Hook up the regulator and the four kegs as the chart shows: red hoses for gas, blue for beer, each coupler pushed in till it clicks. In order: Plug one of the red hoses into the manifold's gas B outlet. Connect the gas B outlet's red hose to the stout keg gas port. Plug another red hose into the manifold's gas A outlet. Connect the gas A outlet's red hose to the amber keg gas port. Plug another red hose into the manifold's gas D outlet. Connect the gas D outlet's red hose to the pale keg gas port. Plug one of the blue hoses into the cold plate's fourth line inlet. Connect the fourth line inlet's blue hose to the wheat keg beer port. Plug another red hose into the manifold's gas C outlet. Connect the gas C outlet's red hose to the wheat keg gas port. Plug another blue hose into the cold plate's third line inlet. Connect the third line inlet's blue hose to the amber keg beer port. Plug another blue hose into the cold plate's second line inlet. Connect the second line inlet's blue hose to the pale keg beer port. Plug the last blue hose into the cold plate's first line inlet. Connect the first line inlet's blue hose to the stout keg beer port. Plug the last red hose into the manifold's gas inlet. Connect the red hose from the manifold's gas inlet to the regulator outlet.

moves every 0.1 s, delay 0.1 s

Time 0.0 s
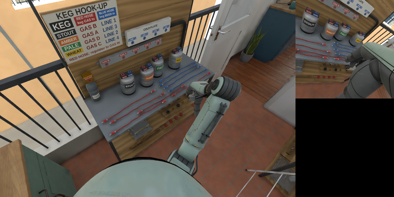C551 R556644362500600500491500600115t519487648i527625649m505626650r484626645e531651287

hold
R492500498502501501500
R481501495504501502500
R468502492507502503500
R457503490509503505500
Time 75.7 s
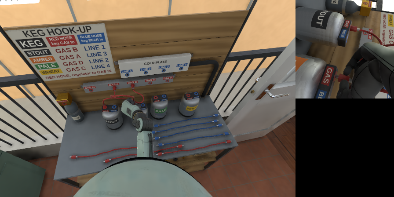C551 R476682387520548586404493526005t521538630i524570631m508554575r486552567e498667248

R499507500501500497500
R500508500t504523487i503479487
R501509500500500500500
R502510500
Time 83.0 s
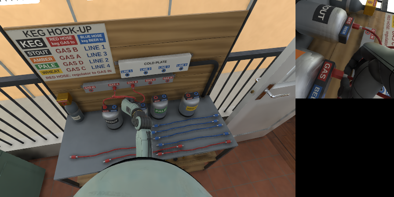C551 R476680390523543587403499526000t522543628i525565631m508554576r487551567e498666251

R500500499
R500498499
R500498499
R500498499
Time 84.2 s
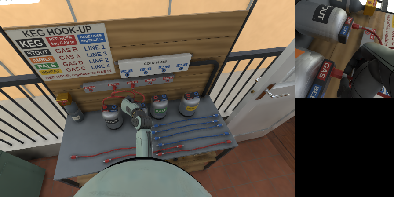C551 R476679390523544587403500525004t522540628i524573630m508553584r487549575e498666250

Rt500494499i500502500m500501505r500499506
Rr500500504
Ri500499500
Rm499500501
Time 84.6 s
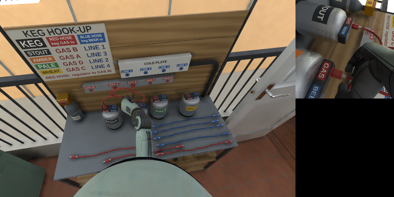C551 R476679390523544587403500526017t522530629i523580630m508553591r487548582e498666250

Rt500501500m499500500r500500499
hold
R498498495t500503500m500500499r500500498
R496496485t500503500r500500498
R494491475m500500498r500500498
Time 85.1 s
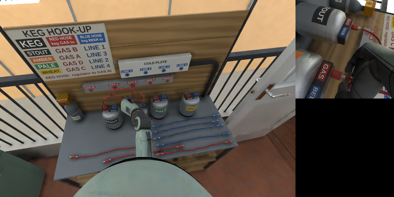C551 R476678387523544587403500526016t522531629i523580630m507553591r487548582e498666249

R494485469
R495480466m500500499
R495476464498500501500
R494478464493500503500
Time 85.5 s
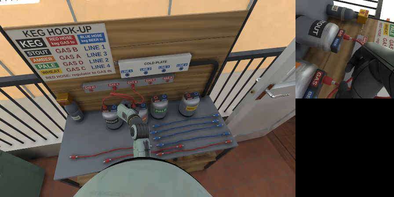C551 R473671373523544587403500525014t523533628i523580630m507553590r487548580e499666238

R491485466488499506500
R489493470485498508500
R489498475484498508500
R489500479484498509500
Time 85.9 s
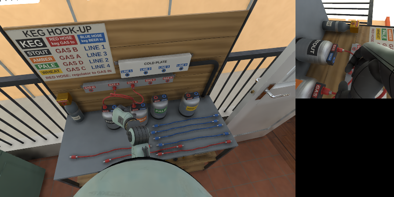C551 R469666358516561578403495524014t522533628i523580630m508553590r487548580e500666233

R490501480483499509500
R490501480483499508500
R490502480483498508500
R489502480483498509500
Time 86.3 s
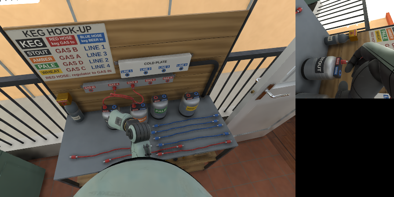C551 R464668348506579561403489524014t522533628i523580630m508553590r487548580e499666236

R489502480483498509500
R488504480483499509500
R486506481483500509500
R482509482484501509500
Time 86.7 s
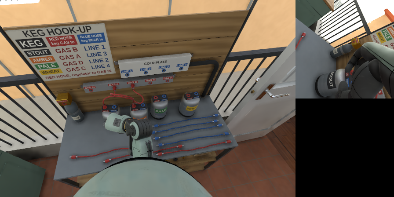C551 R458670338493592539405482526014t522533628i523580630m508553590r487548580e499667240

R479513483484502508500
R476518484484504508500
R471522486485507507500
R467526488486509506500
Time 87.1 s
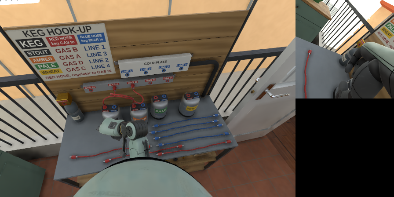C551 R448677329483597516409479536014t522533628i523580630m508553590r487548580e499667239

R464529490487511506500
R463531491487512506500
R463531491487511506500
R464531492488511506500
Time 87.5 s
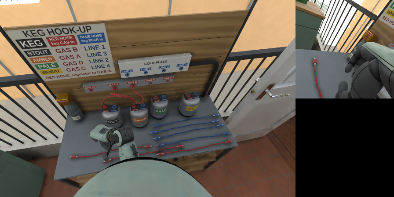C551 R431690324477597498418482554014t522533628i523580630m508553590r487548580e501666236

R464531492488512505500
R464530492488512505500
R463529493489512506500
R464526496490513506500
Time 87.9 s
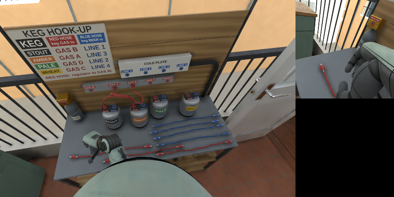C551 R415703319469594484430489571014t522533628i523580630m508553590r487548580e502666238

R466521500490514506500
R467516505492515506500
R467513508493516506500
R469516509494516506500
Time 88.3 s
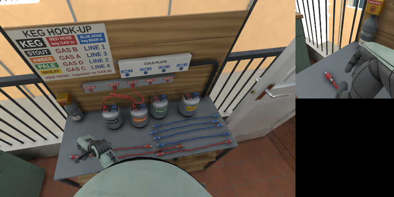C551 R399712319457588478448496585014t522533628i523580630m508553590r487548580e499667242

R473523509495514505500
R480527507497511503500
R490528504499506502500
R497520502500503501500
